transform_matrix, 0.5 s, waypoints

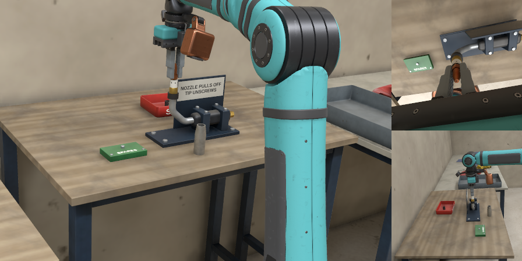R 723 -187 1023, 0 0 -100, -1 -100 0, 14. Camera -413 630 1392, 73 -58 -35, -60 -80 7
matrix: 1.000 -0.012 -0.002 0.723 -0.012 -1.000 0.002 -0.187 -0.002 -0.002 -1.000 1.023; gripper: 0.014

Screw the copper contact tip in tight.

matrix: 0.996 0.086 -0.003 0.723 0.086 -0.996 0.002 -0.187 -0.003 -0.003 -1.000 1.023; gripper: 0.029
